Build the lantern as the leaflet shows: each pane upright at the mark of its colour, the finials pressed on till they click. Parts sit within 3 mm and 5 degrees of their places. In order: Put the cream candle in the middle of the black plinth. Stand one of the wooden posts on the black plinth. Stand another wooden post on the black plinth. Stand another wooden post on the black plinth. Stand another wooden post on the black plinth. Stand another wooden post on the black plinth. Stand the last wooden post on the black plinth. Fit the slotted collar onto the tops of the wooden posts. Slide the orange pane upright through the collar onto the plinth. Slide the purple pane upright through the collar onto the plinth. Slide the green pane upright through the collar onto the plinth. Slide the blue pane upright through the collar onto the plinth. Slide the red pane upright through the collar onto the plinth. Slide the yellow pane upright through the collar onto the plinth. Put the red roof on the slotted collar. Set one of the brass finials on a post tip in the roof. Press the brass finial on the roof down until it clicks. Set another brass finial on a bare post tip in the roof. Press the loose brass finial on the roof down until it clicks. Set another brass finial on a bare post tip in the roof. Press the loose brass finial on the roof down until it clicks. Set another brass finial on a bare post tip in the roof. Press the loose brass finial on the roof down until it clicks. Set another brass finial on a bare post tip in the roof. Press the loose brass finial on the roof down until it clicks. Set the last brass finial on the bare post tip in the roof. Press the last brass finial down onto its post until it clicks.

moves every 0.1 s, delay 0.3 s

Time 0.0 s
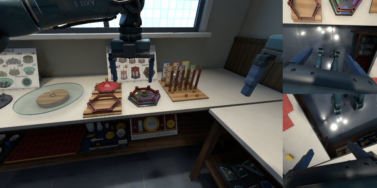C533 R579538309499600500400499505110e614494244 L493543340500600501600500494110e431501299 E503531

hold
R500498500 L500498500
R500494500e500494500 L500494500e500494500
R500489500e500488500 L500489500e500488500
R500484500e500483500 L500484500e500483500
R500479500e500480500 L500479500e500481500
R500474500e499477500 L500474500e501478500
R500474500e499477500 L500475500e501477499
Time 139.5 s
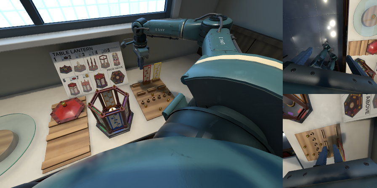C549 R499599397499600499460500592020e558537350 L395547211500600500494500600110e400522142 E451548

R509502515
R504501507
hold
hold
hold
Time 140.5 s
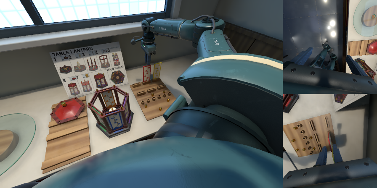C549 R506604409499600500460499592020e555538351 L395547211500600500494500600110e400522142 E451548

R500503500
hold
R500500500
R500500500500500500480
hold
hold
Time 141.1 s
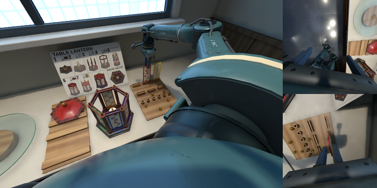C549 R506608409499600501461499592020e555540351 L395547211500600500494500600110e400522142 E451548

hold
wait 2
R500498500
R499489500
R499478499
R497468495500503500500
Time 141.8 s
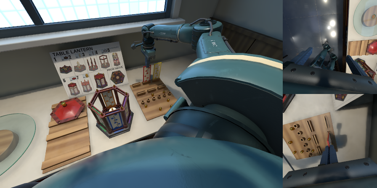C549 R506608409499600501461499592003e555540351 L395547211500600500494500600110e400522142 E451548

R493463489500507500500
R487464478499512500500
R481467468499516500500e509489496
R479470464500518500500e507489497
R478472463500518500500
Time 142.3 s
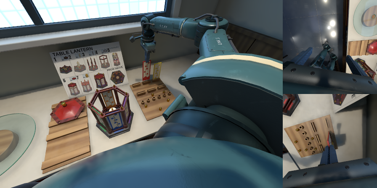C549 R504594406499600501467499594003e558536350 L395547211500600500494500600110e400522142 E451548

R479475463499518500500
R479476464499518500500
R479476465499518500500
R479475466499518500500
R479475465499518500500
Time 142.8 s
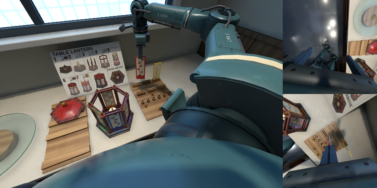C549 R494578386500600501499499600003e560531349 L395547211500600500494500600110e400522142 E451548

R480475465499518500500
R479475464500518500500
R479474464500518500500e485485502
R478475463499518500500e483482501
R479477463499517500500
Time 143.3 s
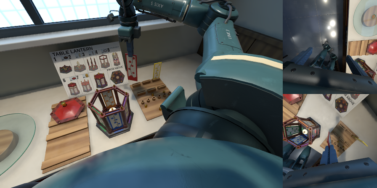C549 R484565368500600501531499595003e555527350 L395547211500600500494500600110e400522142 E451548

R482488467499514500500
R485499474500511500500
R492511486
R497516495
R500512500
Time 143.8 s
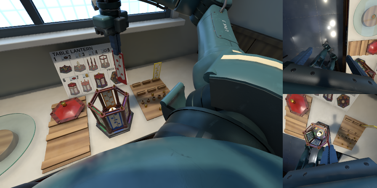C549 R474555349500600501557499582003e547520351 L395547211500600500494500600110e400522143 E451548

hold
hold
hold
R500501500
R500502500499501501500
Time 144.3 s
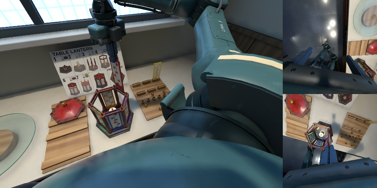C549 R473560347500600501560499580003e546521351 L395547211500600500494500600110e400522142 E451548

R500504499
R500505499500500500500
R500505500
R500505500
R500505500
R500505500
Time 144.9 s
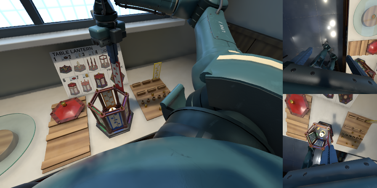C549 R473562347500600500560500580003e547522351 L395547211500600500494500600110e400522142 E451548

R500505500
R500505500
R500504500
hold
hold
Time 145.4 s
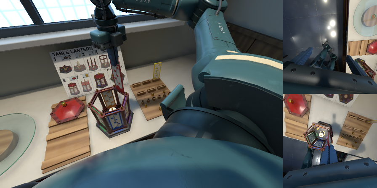C549 R473565347500600500560500580003e547523351 L395547211500600500494500600110e400522142 E451548

hold
R500512500
R501525500
R501537500
R501543500e503510501
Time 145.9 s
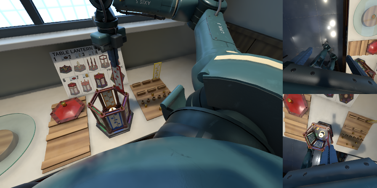C549 R473567347500600500560500580003e547524352 L395547211500600500494500600110e400522142 E451548

R501545500
R501542500
R501535500
R500526500
R500514500
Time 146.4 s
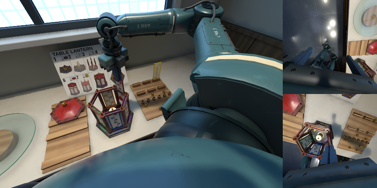C549 R473589347500600500560500580003e548530352 L395547211500600500494500600110e400522142 E451548

R500505500
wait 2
R500500500
R498502500501500499500
R498504500
R499505500
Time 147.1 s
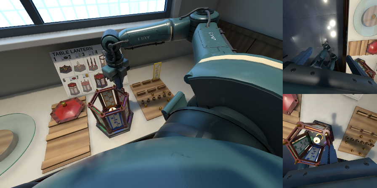C549 R473596347500600500560500580003e548532353 L395547211500600500494500600110e400522142 E451548

R500505500
R500505500
R500505500
R500505500
R500504500
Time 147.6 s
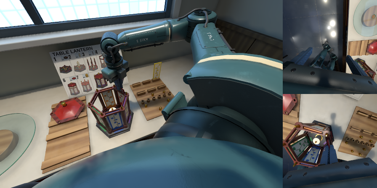C549 R472598347501600501560499580003e547533353 L395547211500600500494500600110e400522142 E451548

R500504500
R500504500
hold
hold
hold
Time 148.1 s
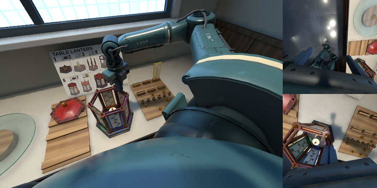C549 R472601347500600500560499580003e547534353 L395547211500600500494500600110e400522142 E451548

R500500500500500500517
hold
hold
hold
R500494500
R500483500
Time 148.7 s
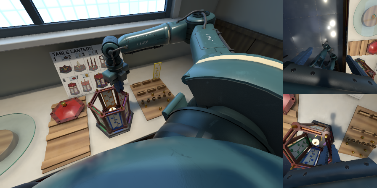C549 R472601347500600501560499580020e547534353 L395547211500600500494500600110e400522142 E451548

R505476506500497500500
R514477518500492500500
R524486531500487500500
R531496540500484500500
R534504543500482500500e526504492
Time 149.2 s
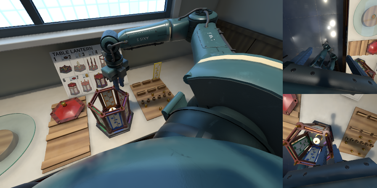C549 R474594349500600501558499582020e550532352 L395547211500600500494500600110e400522142 E451548

R534506543500481500500e523503492
R532506542500481500500
R532506541500481500500
R532507541501481500500
R531506541501480500500
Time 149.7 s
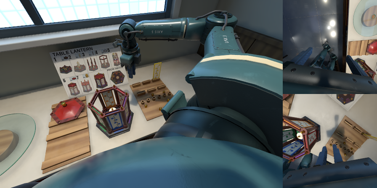C549 R490593370500600500530500595020e563535348 L395547211500600500494500600110e400522142 E451548

R531506540501480500500
R532506540500480500500
R533506541500481500500
R532506542500482500500
R530506539501483499500
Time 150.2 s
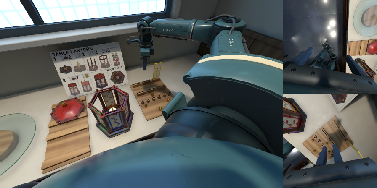C549 R506597392499600500495500600020e567537347 L395547211500600500494500600110e400522142 E451548

R526505534501485499500e487498505
R522503528501489500500
R517502523501492500500
R511502515500495500500
R504501506500497500500
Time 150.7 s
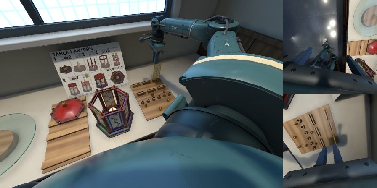C549 R521600412499600500466500594020e562537349 L395547211500600500494500600110e400522142 E451548

R501500501
hold
hold
R499509500
R500518500500501499500
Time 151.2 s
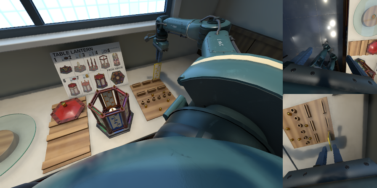C549 R525601417499600500460499592020e559538350 L395548211500600500494500600110e400522142 E451548

R500520500
R500515500
R500508500
R500503500
hold
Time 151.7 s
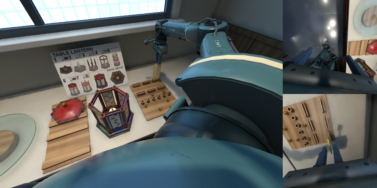C549 R525608417500600500461500592020e558540350 L395548211500600500494500600110e400522142 E451548

R500500500
R500500500500500500480
hold
hold
hold
hold
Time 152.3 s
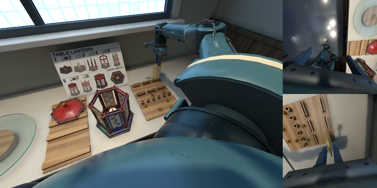C549 R525609417500600500461500592014e557540351 L395548211500600500494500600110e400522142 E451548

hold
R500498500
R500488500
R499477499
R492468496500498501500
R483464492500495500500
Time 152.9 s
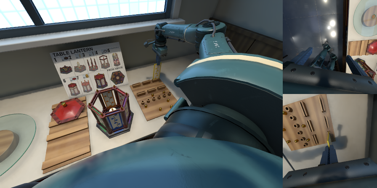C549 R525608417500600500461500592003e558540350 L395548211500600500494500600110e400522142 E451548

R469467486500492500500
R459473481500490500500
R453477478500488500500e489490503
R452478477499488500500e484489504
R452479477499487500500e481489504
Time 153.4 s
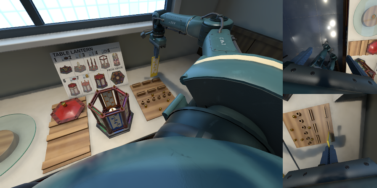C549 R515592413499600501453499588003e558535350 L395548211500600500494500600110e400522142 E451548

R453480476500487500500
R454479474500487500500
R455479472500486500500
R457479470500486500500
R459478467500486500500
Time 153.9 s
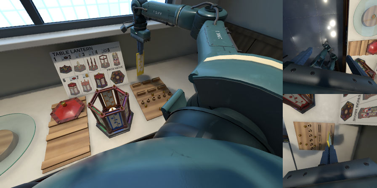C549 R491579400500600501434499575003e549529352 L395547211500600500494500600110e400522142 E451548

R462478464499486500500
R463478462499486501500e480485499
R466479460500486500500e481485498
R469478458500486500500
R472478456500487500500
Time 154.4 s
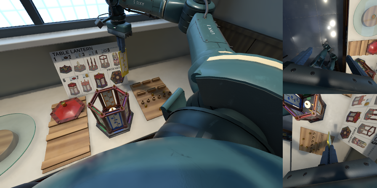C549 R470568382500600501417500555003e538523353 L395547211500600500494500600110e400522142 E451548

R474479455500487500500
R475480453499487501500
R475481452499488501500
R476484452500489500500e477486493
R477490454500489500500e476487492
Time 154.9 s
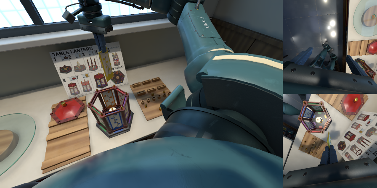C549 R455557359500600502406500533003e528517351 L395547211500600500494500600110e400522142 E451548

R482504463500491500500
R487516473500493500500
R493522486499496500500
R498521496
R500513500
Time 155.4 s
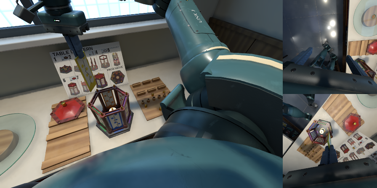C549 R444553336500600502401500515003e517513348 L395547211500600500494500600110e400522143 E451548

hold
R500500500
hold
hold
R501501501
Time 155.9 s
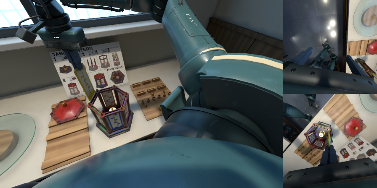C549 R443560334500600501401500512003e517516349 L395547211500600500494500600110e400522142 E451548

R502503502501500500500
R501505502
R500505501
R500505500
R500505500
R500505500
R500505500
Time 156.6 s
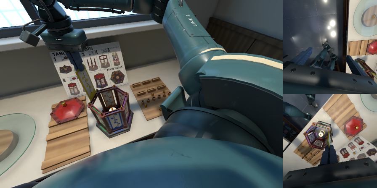C549 R444562334500600502401500512003e517517349 L395547211500600500494500600110e400522142 E451548

R500505500
R500505500
hold
hold
hold
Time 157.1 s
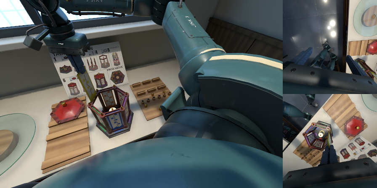C549 R444565334500600502401500512003e517518350 L395547211500600500494500600110e400522142 E451548

R501512500
R501525500
R501538500
R500544500e498515503
R500545500
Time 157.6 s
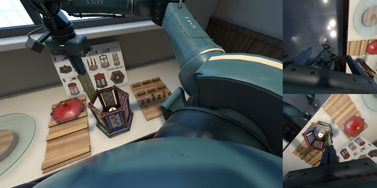C549 R444569335500600502401499512003e517520351 L395547211500600500494500600110e400522142 E451548

R501541500
R501535500
R501526500
R500515500
hold
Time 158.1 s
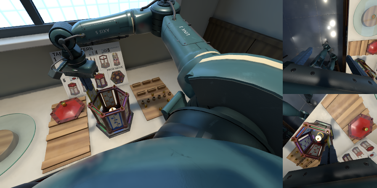C549 R444591335500600502401500512003e517529352 L395547211500600500494500600110e400522142 E451548

hold
hold
R500500500
R500501499
R500503499
R500504500
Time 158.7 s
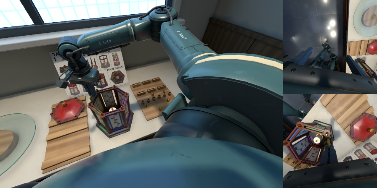C549 R444596335500600502401499512003e517531352 L395547211500600500494500600110e400522142 E451548

R500505500
R500505500
R500505500
R500504500
R500504500
